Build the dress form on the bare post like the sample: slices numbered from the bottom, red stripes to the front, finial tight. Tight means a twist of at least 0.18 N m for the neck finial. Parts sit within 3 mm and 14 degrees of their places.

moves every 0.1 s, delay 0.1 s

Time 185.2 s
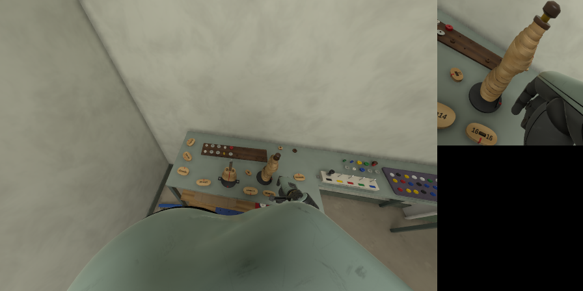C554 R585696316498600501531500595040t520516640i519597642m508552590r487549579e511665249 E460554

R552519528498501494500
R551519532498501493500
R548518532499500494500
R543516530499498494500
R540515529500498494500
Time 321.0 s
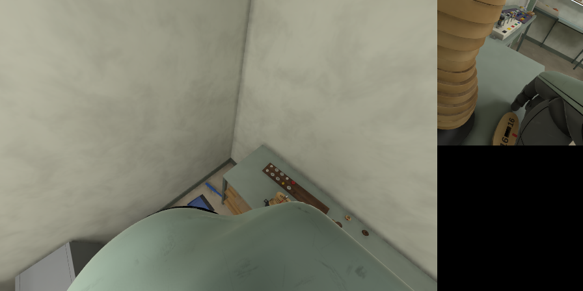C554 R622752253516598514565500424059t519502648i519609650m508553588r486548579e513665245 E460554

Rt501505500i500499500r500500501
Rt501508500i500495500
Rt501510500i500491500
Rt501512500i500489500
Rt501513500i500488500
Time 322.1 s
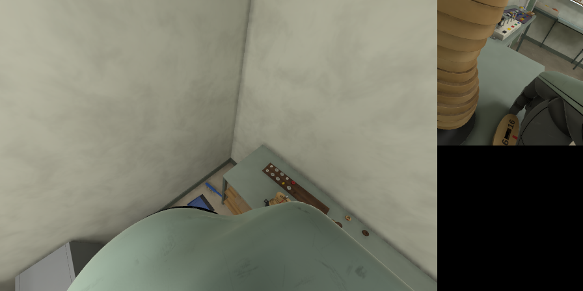C554 R622751253516598514565500424049t519507649i519599650m508553590r486548580e513665245 E460554

R498505499t501509500i501493500m500499496r500500496
R498503499
R498502500m500500496r500500496
R499501500t500510500m500500496r500500497
R500499499500500500500m500500496r500500497
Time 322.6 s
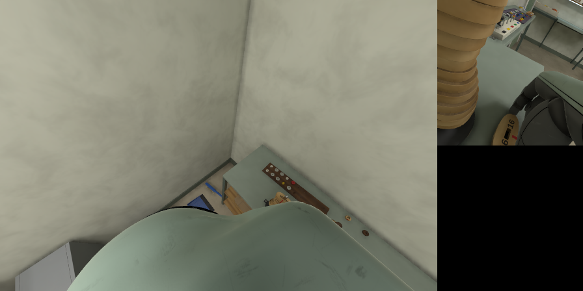C554 R622751253516598513565499424048t519508649i520598650m508552584r486549574e512665245 E460554

R500496499m500500496r500501497
R500494499500500500500
R499494499t500508500m500500497r500501497
R499494499m500501497r500501497
R500496500
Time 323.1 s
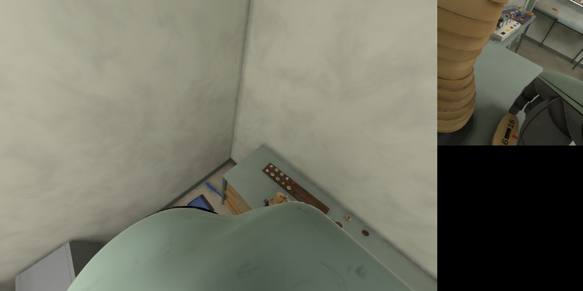C554 R621749253516598513565500424048t519509649i520599650m508553578r486550570e511665244 E460554

hold
hold
hold
R499490501
R496480504
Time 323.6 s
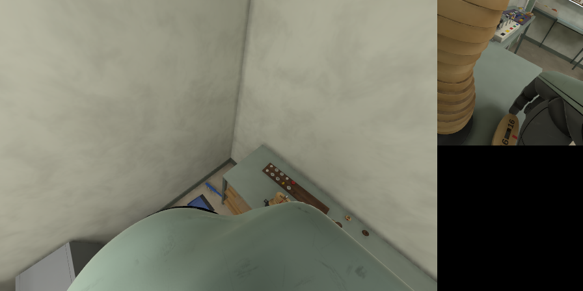C554 R621747253516598513565500424048t519509649i520599650m508553577r486550569e510666244 E460554

R492470511
R487463518
R482458525
R479455529
R478454531
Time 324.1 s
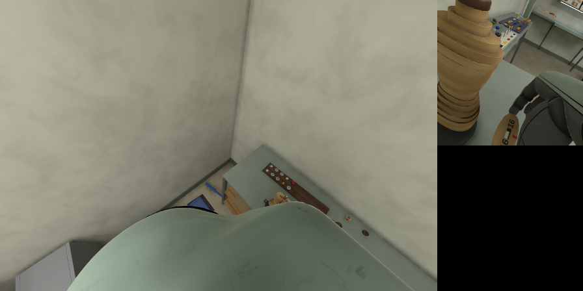C554 R614726263517598513565499424048t519509649i520599650m508553577r486550569e502667243 E460554

R477454532
R477453531
R478452531501499501500
R478452531
R479453531500499501500
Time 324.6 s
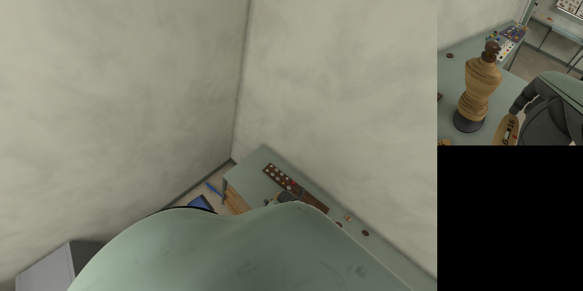C554 R601700280517598513565499424048t519509649i520599650m508553577r486550569e500667245 E460554

R480455534
R480459538
R483473543
R486488546500501501500
R491499538500502501500
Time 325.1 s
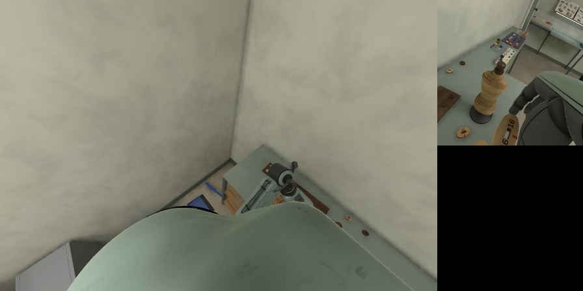C554 R591682301517598513565499424048t519509649i520599650m508553577r486550569e507665256 E460554

R495503525
R498503511
R500501503501500501500
hold
hold
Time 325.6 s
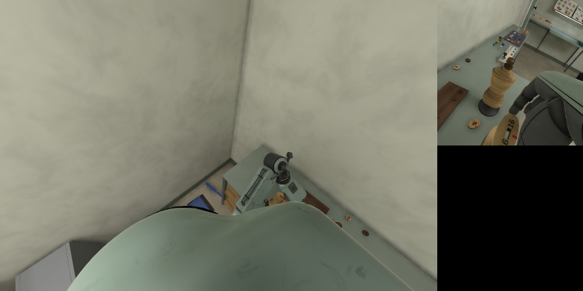C554 R589683308516598513564500423048t519509649i520599650m508553577r486550569e509664260 E460554

R502504500500499500500
R503508500
R502508499500499500500
R500506499
R500504500
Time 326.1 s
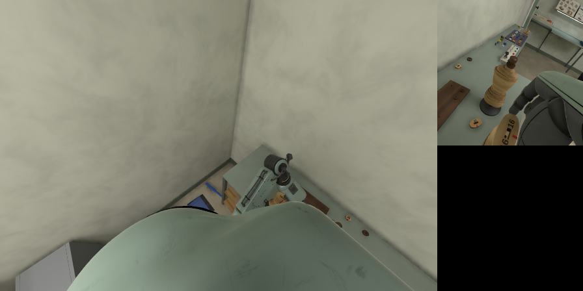C554 R590686308515598513565500424048t519509649i520599650m508553577r486550569e508664259 E460554

R501503501
R501505501
R500507500
R500508500
R500508500
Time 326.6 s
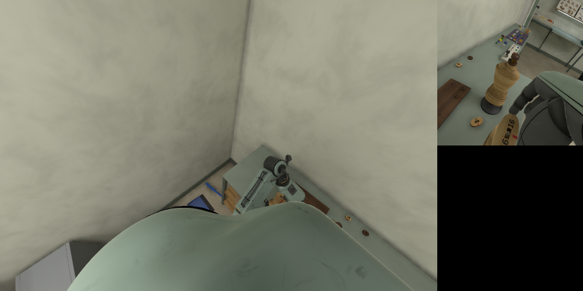C554 R590690308515598513565500424048t519509649i520599650m508553577r486550569e508664258 E460554

R499506499
R499504499
R499505499
R499508499
R500512500
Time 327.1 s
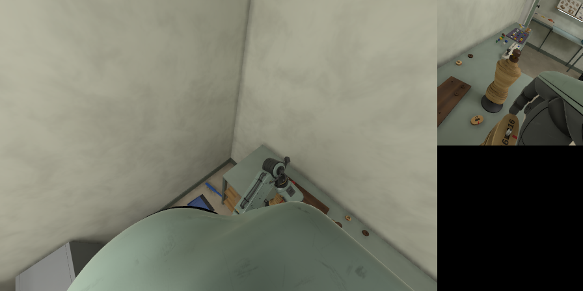C554 R590693308515598513565500424048t519509649i520599650m508553577r486550569e507665257 E460554

R501515501
R500514500
R500511500
hold
R500501500
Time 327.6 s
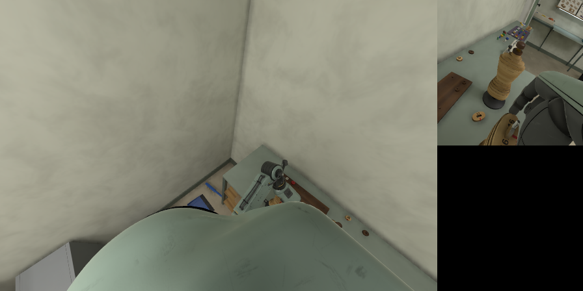C554 R590699308515598513565500424048t519509649i520599650m508553577r486550569e506665256 E460554

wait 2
Rt501508500m500501499r500501499
Rt501505501i500498501m500501500
Rt501497501i499509501m500499503r500500501
Rt501487501i500515500m500500507r500498506
Rt500483499i500523497m500500507r500498509
Rt500487499m500500507r500498509
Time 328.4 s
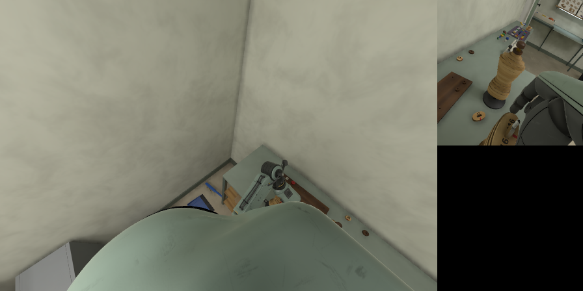C554 R590700308515598513565500424063t520500650i519611651m508553582r486550572e506665256 E460554

Rt500490498m500499506r500499506
hold
Ri500501500
Rm500500501
hold
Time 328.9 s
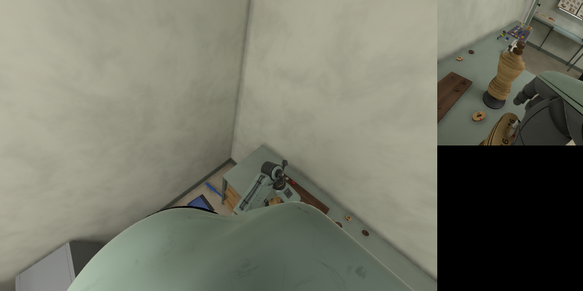C554 R590700308515598513565500424082t520487648i519625648m508552589r487548580e506665256 E460554

R499499500t500501501i500493502
R497492498t500505501i500490502
R495486495500498500500t500508501i500489501
R495488492498493502500t500510501i500491500
R495494491496487504500t500510500i500491499
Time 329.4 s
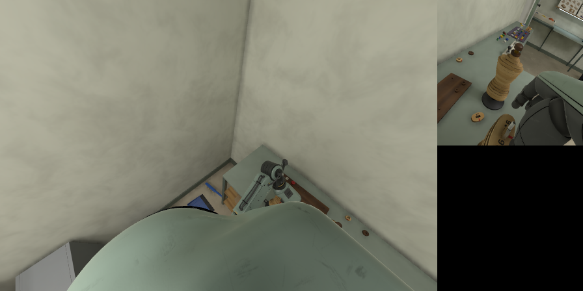C554 R589696306515598513567500426071t520493648i520613650m508552589r487548580e505665254 E460554

R497499491495483505500i500491500
R499503491494481505500t500504498i500490495
R501506490493480504500t500503499i500493496
R503507490493479504500t500506500i500495493
R506511489493476503500t500508499i500497493
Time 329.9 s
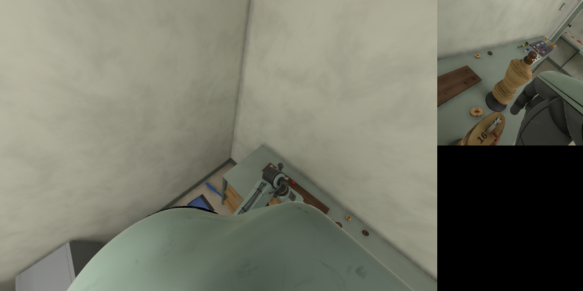C554 R588697301503600505588500453053t520504649i520598646m508552589r487548580e501666248 E460554

R510514488493473502500t500510494
R515517487494471501500t500509491i500500499
R519521487494470500500t500504501i501496499m500500499r500500499
R521523489494471499500t499497503i500499500m500500501r500501500
R522524491495472499500t500500497m500500501r500500501
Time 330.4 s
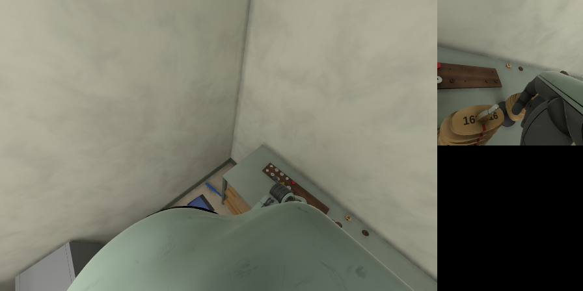C554 R595706294500600492600501505039t520515645i520594640m508553589r487548579e498667243 E460554

R522525493496472499500t500503495i499500500m500500501r500500501
R522526495497473498500t500507496i500496500m500500497r500500497
R521526496497474497500t500501498i500501500m500500499r500500499
R519526498497475497500t500499497
R517527500497476497500r500500502
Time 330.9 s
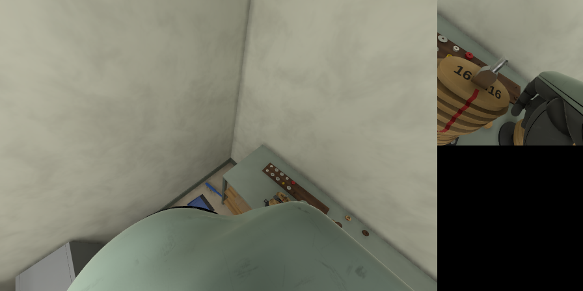C554 R607720291508599486585501553035t520518641i520593640m508552589r487548578e502667243 E460554

R515528501497477497500m500500501
R514528502498477496500
R513528503498477496500
R513528504498477497500
R512529505499477497500
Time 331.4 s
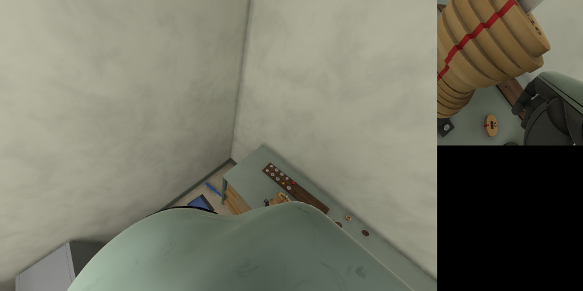C554 R616735292520597486553501585037t520517639i520595640m508552590r487549580e513665246 E460554

R510528505499478496500
R507522504499482497500
R505515503500488498500
R502507502500494499500
hold
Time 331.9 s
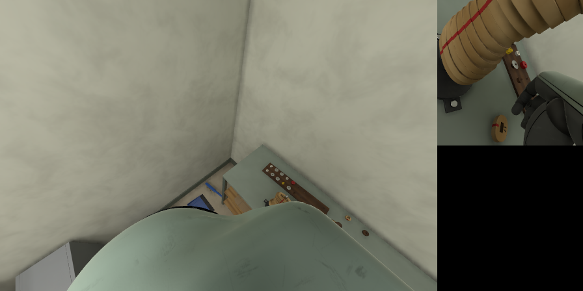C554 R621747294528596493524500597038t520517639i520595640m508552590r487549580e524662247 E460554

hold
hold
R504504502t500502497i500498497
R508509505t500502500i500498500
R509511505t500504499i500496499m500500498r500500498
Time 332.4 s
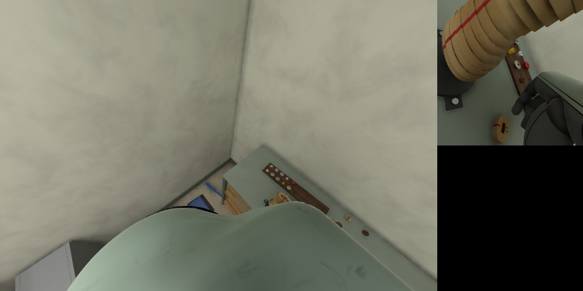C554 R622749296529596493523500597035t520519637i520594638m508552590r487549580e527661248 E460554

R507512504t500501497i500500498m500501500r500500499
R503513503t500502499i500498499m500500499
R500512501t500503500i500496499m500500497r500500497
R499507500t500499500i500501500m500500501r500500501
Rt501501499i500499499m500500501r500500501
